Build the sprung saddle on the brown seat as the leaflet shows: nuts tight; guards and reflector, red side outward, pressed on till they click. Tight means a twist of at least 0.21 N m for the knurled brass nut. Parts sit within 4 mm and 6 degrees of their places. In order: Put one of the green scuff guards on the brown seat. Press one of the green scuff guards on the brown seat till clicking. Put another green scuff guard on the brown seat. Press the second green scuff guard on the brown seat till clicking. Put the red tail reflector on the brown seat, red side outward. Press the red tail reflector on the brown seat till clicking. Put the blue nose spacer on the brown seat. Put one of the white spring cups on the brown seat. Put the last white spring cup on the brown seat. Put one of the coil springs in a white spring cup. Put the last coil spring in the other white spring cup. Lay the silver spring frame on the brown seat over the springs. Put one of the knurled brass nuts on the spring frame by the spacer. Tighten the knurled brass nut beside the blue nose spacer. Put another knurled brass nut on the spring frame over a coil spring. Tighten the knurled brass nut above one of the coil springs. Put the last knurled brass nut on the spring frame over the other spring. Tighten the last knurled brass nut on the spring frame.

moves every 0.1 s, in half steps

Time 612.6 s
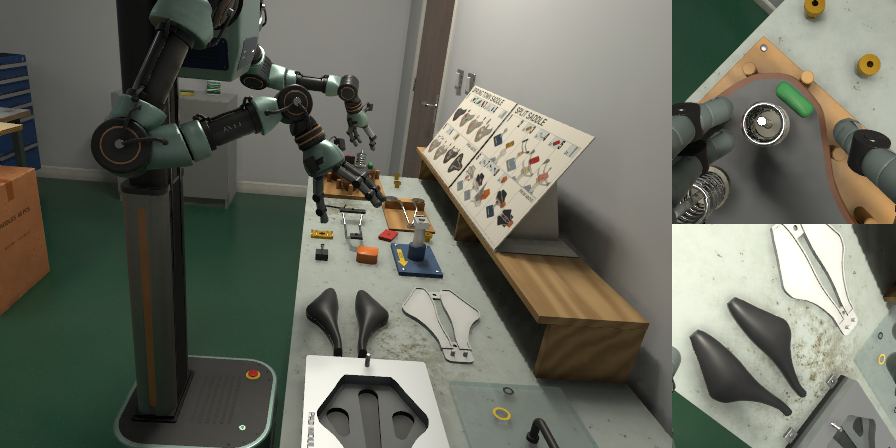C522 R515588487556583490569448450126t500425646i512574647m488574647e411561465 L537601701536587534564503423062t500540646i512461646m488461647e437545682

L528466418510550505500
L532482412513556507500m500499500
L532490415515558509500
L530494418519562511500
L528500422519562511500
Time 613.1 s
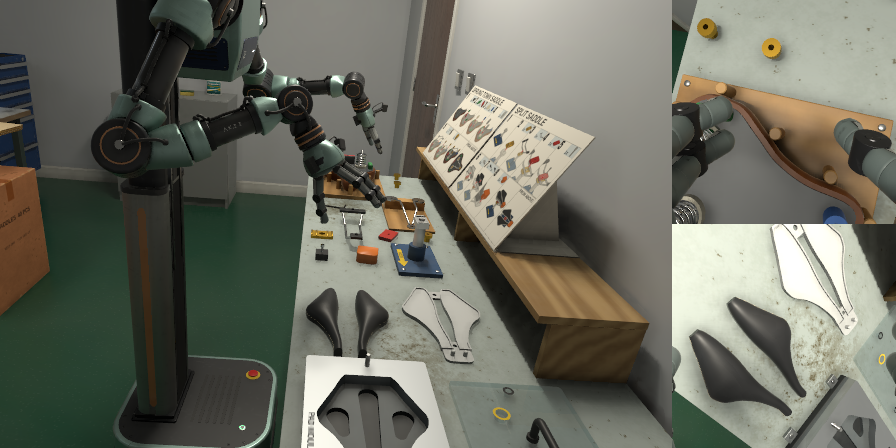C522 R515588487555583490569448450126t500425646i512574647m488574647e411561465 L546598679544587524514519403063t500540646i512461646m488461647e440555673

L526502422521562511500
L527504426523562510500
L527506426523562508500
L525506428523562508500
L527508428525562510500
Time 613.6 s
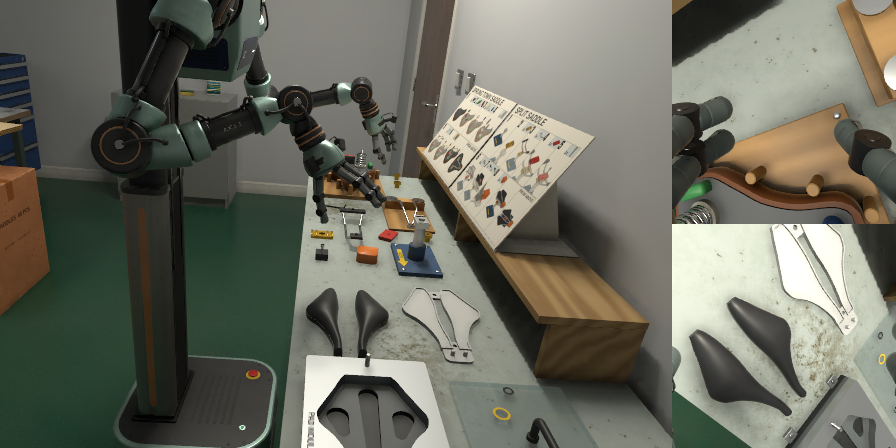C522 R515588487555583490569448450126t500425646i512574647m488574647e411561465 L554600659547587515459537417063t500540646i512461646m488461647e447566655

L529510424525564512500
L530512422523564516500
L530514422521562519500
L529516424516558523500
L527518430512554529500
